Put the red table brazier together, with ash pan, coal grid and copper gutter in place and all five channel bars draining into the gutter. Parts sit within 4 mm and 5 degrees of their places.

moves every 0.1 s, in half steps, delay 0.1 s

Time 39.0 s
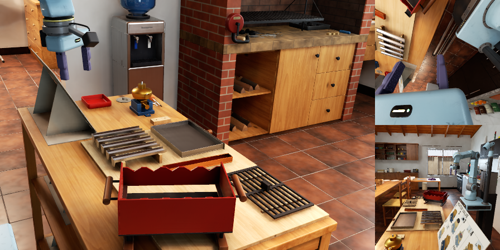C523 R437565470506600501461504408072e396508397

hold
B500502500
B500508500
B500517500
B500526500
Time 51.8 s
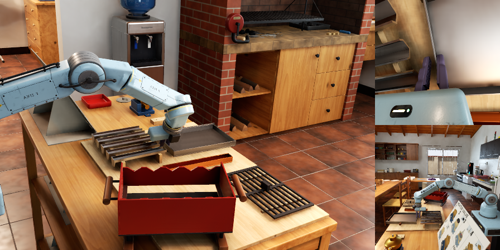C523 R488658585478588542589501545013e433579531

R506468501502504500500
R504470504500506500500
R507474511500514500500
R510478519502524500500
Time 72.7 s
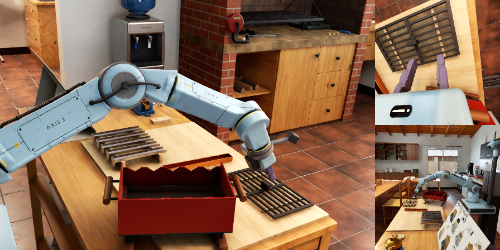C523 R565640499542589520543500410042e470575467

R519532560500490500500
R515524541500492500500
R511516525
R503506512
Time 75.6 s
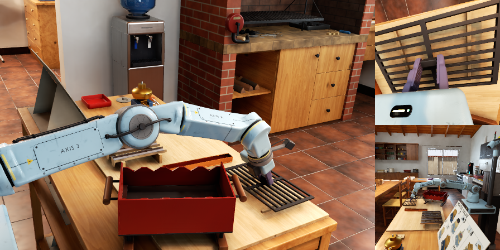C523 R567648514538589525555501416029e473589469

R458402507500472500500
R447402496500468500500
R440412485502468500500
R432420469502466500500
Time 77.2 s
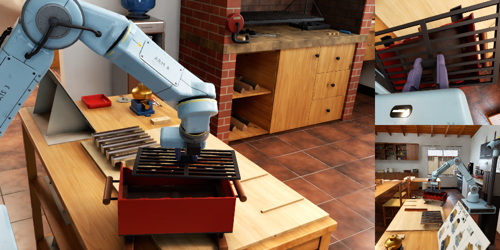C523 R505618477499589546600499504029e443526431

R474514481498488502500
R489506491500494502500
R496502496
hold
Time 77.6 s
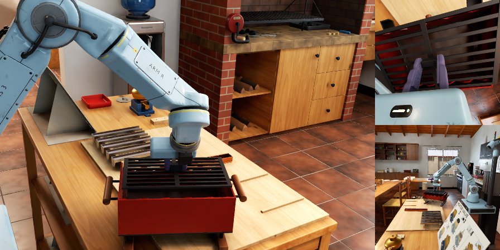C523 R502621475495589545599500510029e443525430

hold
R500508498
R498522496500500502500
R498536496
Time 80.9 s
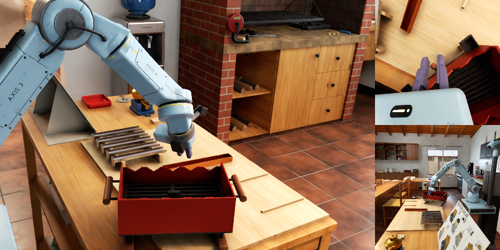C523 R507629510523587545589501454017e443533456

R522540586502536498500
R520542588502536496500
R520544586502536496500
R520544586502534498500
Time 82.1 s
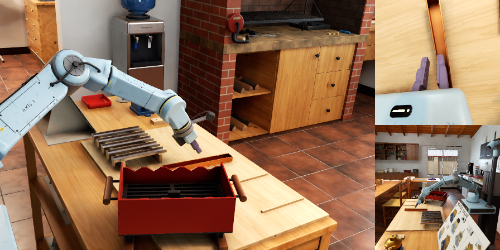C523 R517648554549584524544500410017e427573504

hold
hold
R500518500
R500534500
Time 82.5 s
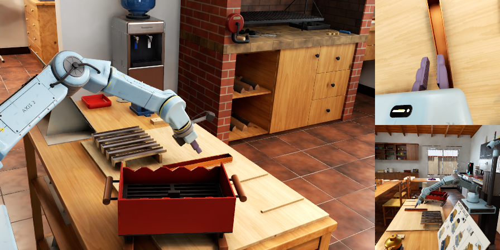C523 R517649554549583525544501410017e427574504

R500542500498498500500
R498538502
R498530504
R498520504
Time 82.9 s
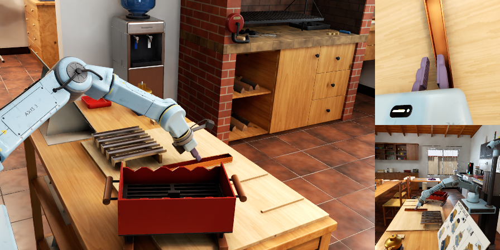C523 R517657555549584524544500410017e428579506

hold
hold
R500498500500500500483
hold
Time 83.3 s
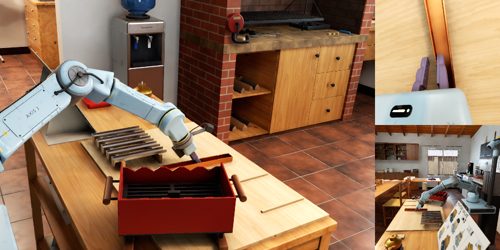C523 R516659555549584524544500410017e428579506

hold
hold
hold
hold
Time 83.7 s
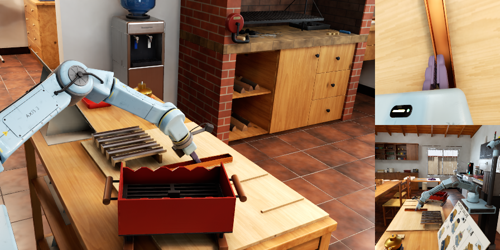C523 R516659555549584524544500410002e428579506

R500488498
R497476494
R492470481500504500500
R484474464500508502500
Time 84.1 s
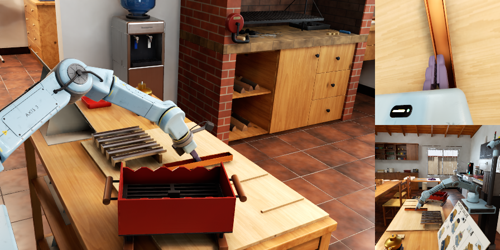C523 R516656554549584524544500410002e427576505

R475466442500510502500e478434480
R470458425498512502500e471424475
R466452415498514502500e465422472
R464450413498516502500e462424468
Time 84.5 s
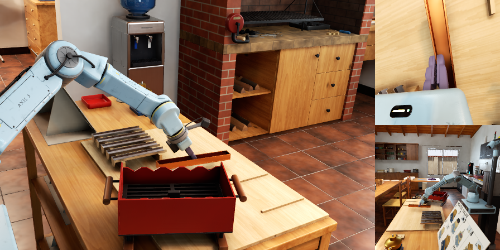C523 R510648540550584520537501407002e421560500

R464450413498516502500e462430466
R464450413498516502500e460436466
R466450413498516502500
R466454415498516502500
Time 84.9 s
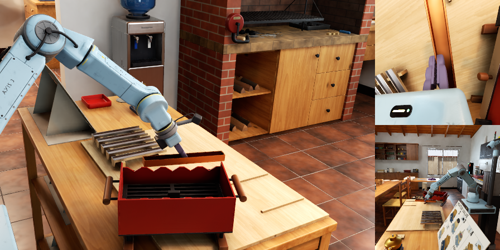C523 R503637521551585514525501403002e413545492

R467462421498518504500
R472472433498518504500
R481486452498514502500
R489496471500510500500
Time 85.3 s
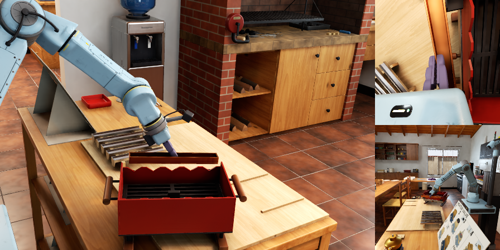C523 R496629505550586507513501401002e406537487

R497500488500506500500
hold
R500500500
hold
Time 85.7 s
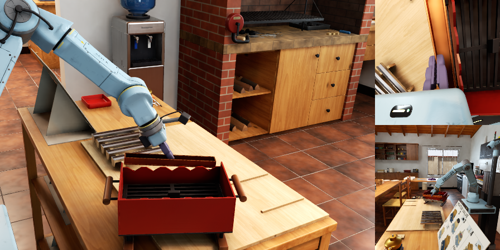C523 R495629503550587505509501400002e405537487

R500502498
R501510490
R502516484
R503518488
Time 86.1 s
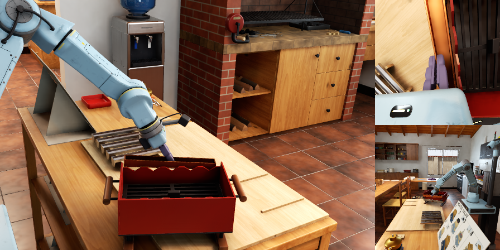C523 R496631501550587505510500400002e407537486

R501518494
R504516498
R506512499500498498500
R504510500500498496500
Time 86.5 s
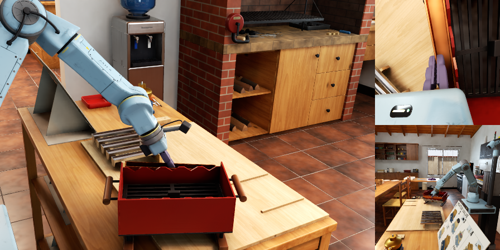C523 R496635500550586505510500401002e410538486

R500510500501500494500
R500510502501500494500
R500510500500500496500
hold
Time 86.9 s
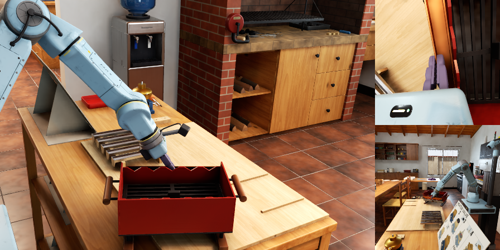C523 R497637500554584506510500401002e411538486

R498502500500500498500
hold
hold
R500500500500500500510
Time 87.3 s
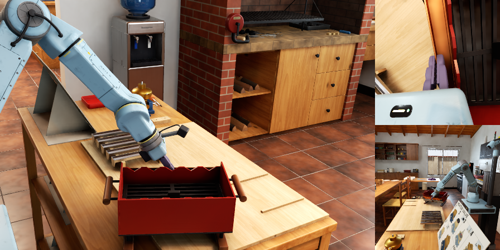C523 R496638500554584506510500401002e411538486

R500500500500500500508
hold
hold
R500498500
R502486498
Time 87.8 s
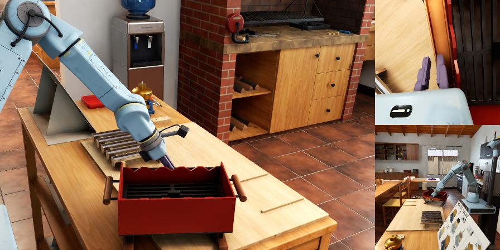C523 R496638500554584506510500401014e411538486

R501474494
R498470498
R495474513500498500500
R486484540500494500500
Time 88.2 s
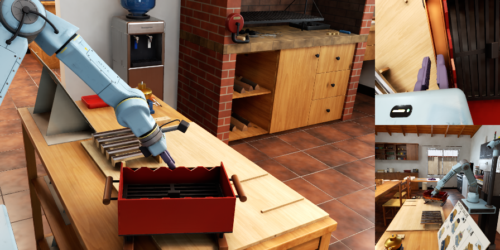C523 R496632500554584506510500401014e407537486

R479496565500488502500
R471512588498484502500
R466522596498480502525
R463530603500476502500
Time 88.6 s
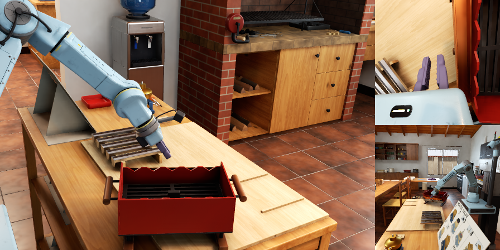C523 R491633515552585511520500402014e401542492

R467532600500476502500e499526524
R467534600498476502500e499532526
R464534597498476502500e497536528
R468532590500478502500e497536527
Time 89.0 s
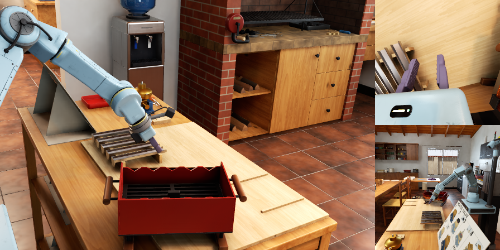C523 R483640537548586519538499407039e400549498

R472526578500480502500e500532522
R480518557500486502500e500524516
R488512536500492502500e501514510
R494504517e502506504
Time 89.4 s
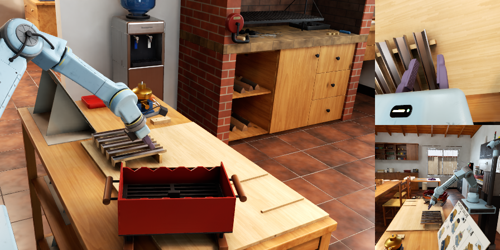C523 R478645552544586524549500413039e399555503

R498502504500498500500e500502500
Re500498500
hold
hold
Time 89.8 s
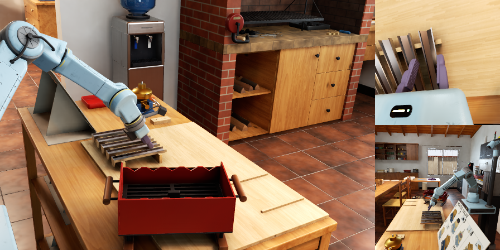C523 R477646554544586525550500413039e399555503

R500514500502500500500
R498528502502500502500
R498534502
R498532502
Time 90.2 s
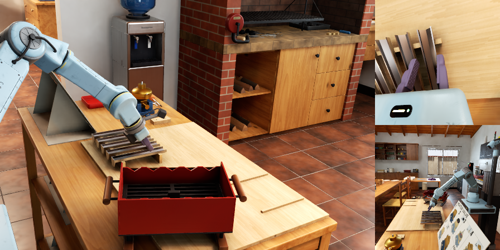C523 R477650554543586526550501413039e401557504

R498524502
R498516502
R498508502
hold
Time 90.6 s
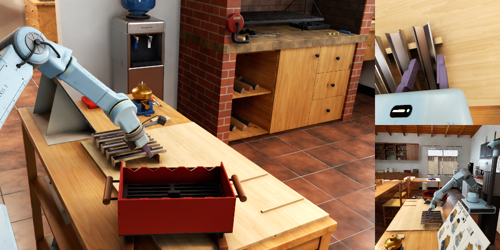C523 R477654554543586526550501413039e402559505

hold
R500500500500500500461
hold
hold
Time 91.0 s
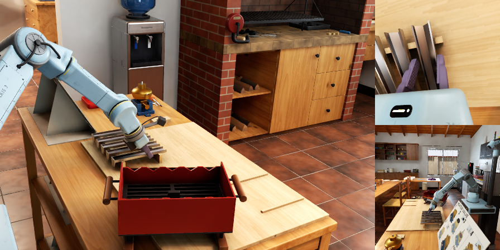C523 R477655554543586526550501413030e402559505

hold
hold
hold
hold
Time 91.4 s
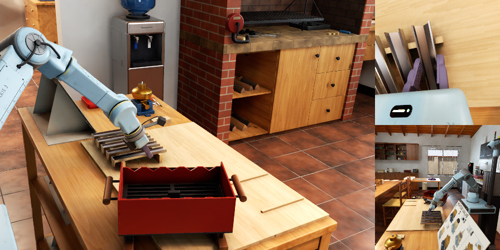C523 R477655554543586526550501413029e402559505

hold
R500482500
R500464498
R499452492500494500500
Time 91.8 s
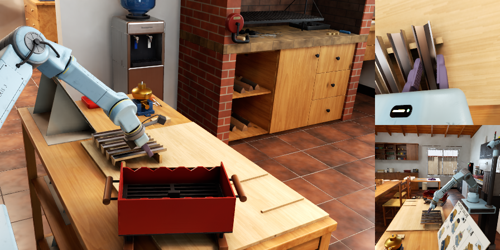C523 R477651554543586526550501413029e401557504

R500450484500486500500
R501440470500476502500
R499430456498470502500
R500428442498466502500
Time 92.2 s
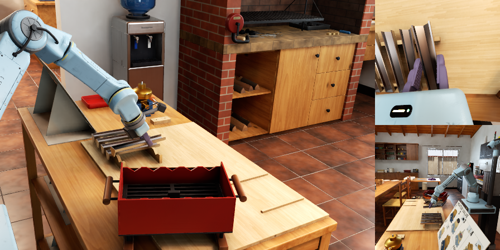C523 R477638548538587532564501423029e406543492

R498436432498464502500
R500444424498464502500
R497452420498464502500
R499460416498464502500
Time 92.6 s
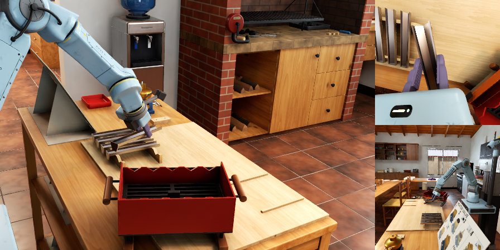C523 R476625532528587540582500443029e416527470

R500466411498464502500
R498472408500464502500
R498478408500466502500
R499486403498464500500
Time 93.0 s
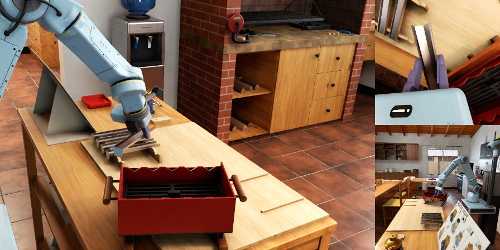C523 R476618512516587546594500467029e421519450

R498494406498464500500
R498502406498464502500
R500506407498466502500
R499514418498468500500
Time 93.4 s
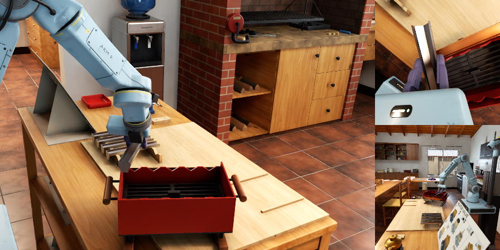C523 R476618492503588548600500494029e423517438

R498516432498474500500
R499514454498482502500
R499510472498488502500
R498506486
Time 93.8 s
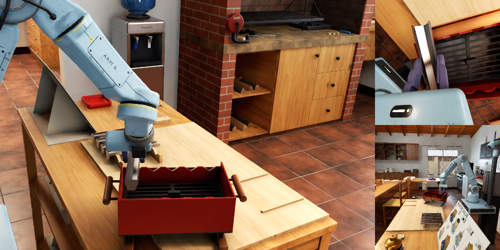C523 R476621481496588547600500509029e426517434

R499504494500498500500
hold
hold
R502514500498500500500
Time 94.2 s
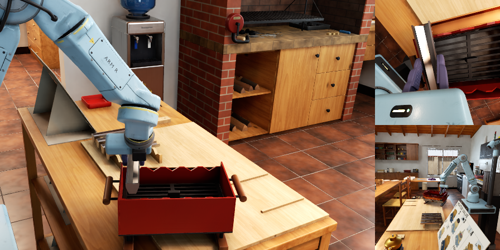C523 R476621480495588547600500510029e426517433

R504528500498498500500
R502536500
R500536500
R500528500
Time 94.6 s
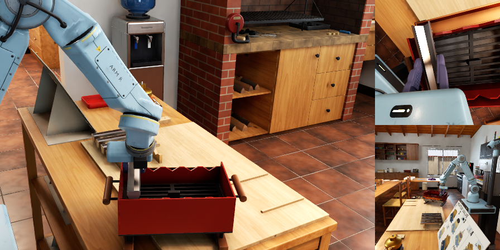C523 R476628480495588547599500511029e432520435

R500518498
R500508498
hold
hold
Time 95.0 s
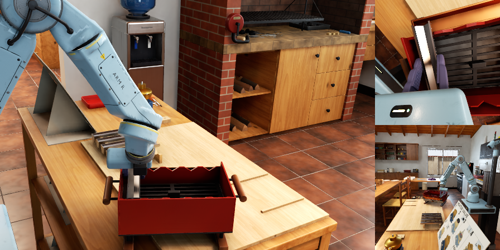C523 R476631480494588547599500511029e434521435

R500502500500500500510
R500502500500500500503
R500494500
R498478500
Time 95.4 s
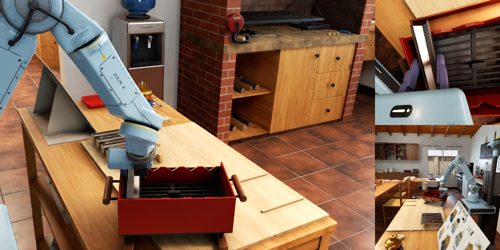C523 R476631480494588547599501511032e434521435

R502468502
R501470508500504500500
R499474526500510500500
R498478553500520500500
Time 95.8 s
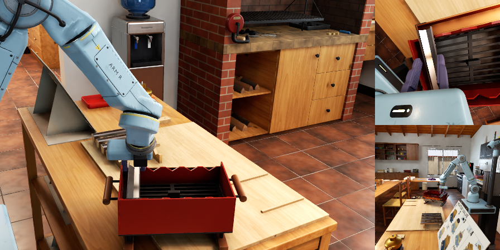C523 R476624482496588547600500507032e428518435

R496488575502530500500
R496496589502534500500
R495504597502536500506
R495514597502538498500
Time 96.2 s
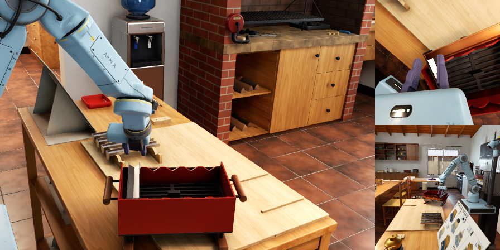C523 R475623501508588547598501483032e425519444

R495524597502538498500
R495530597502538500500
R494532595502538500500
R494534589500536498500
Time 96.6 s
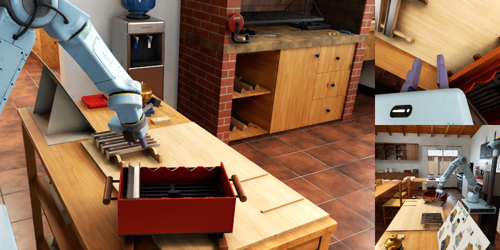C523 R474629522521587544589501455038e423525461

R496536587500534498500e462544597
R497538585502534498500e454552598
R497540585502534498500
R494538591502536498500
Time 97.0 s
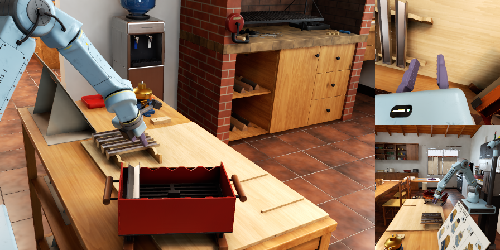C523 R473637541532587537575501433038e412536483

R494536593502536498500
R494532587500534498500
R494524575500530498500
R496516555502522498500
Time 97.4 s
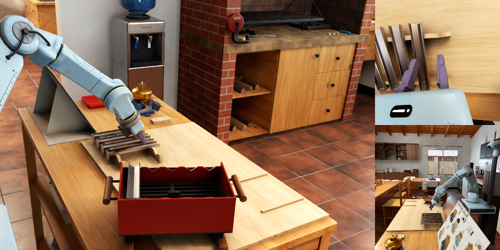C523 R471644560541587528555501417038e394557504

R498510534502514498500
R500504516
hold
hold
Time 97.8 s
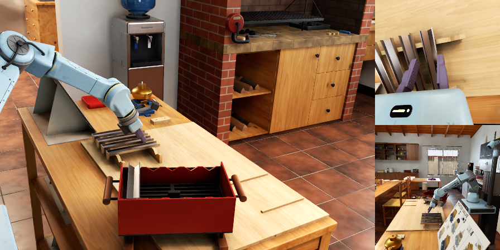C523 R471645564543586526550501413038e391563508

R502514498498500500500
R500530500
R498536502
R498532502
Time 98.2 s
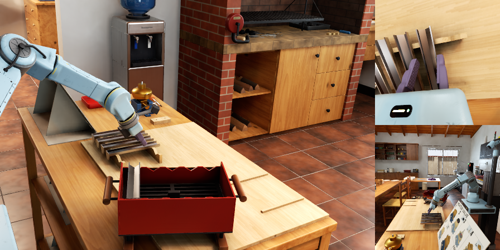C523 R471651565543587525550500413038e392566509

R498524502
R498516504
R498508502
hold
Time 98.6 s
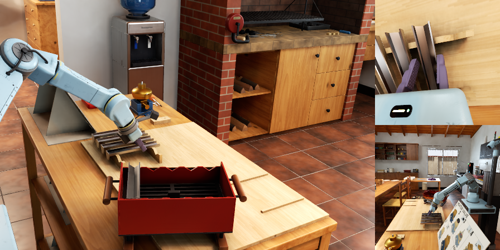C523 R470654565543587525550500413038e392568510

hold
R500500500498500500462
hold
hold
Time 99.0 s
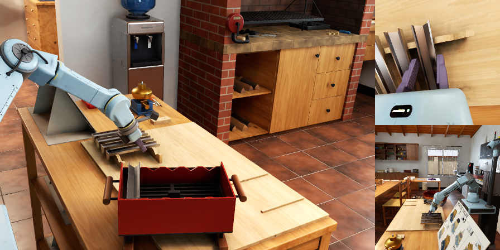C523 R470654565543587524550500413032e392569511

hold
hold
hold
hold
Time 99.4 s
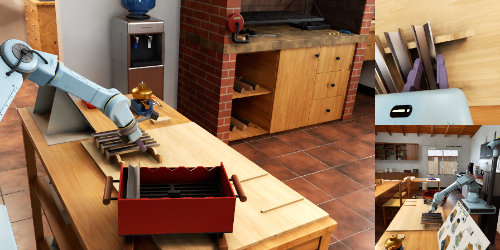C523 R470654565543587524550500413029e392569511

hold
R500482498
R500462498500498500500
R501452492500494500500
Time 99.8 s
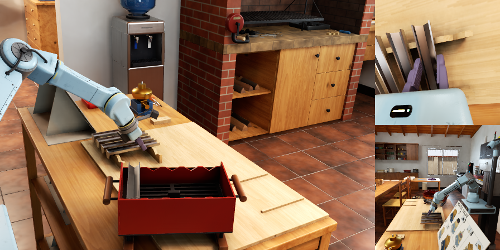C523 R470651565543587525550499413029e391566510

R504450483500488500500
R508440465500476502500e533418450
R510428447498468502500e550396428
R516426430498466502500e557396413
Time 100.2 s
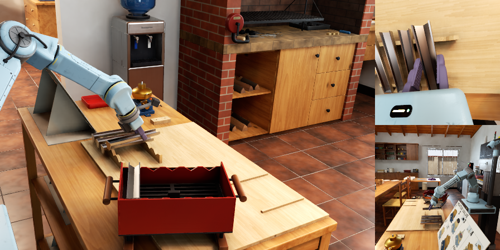C523 R472637557538587531564499423029e397550499

R515434422498464502500e560406405
R519444413498464502500e561416401
R520452407500464502500e561428399
R519460403500464502500
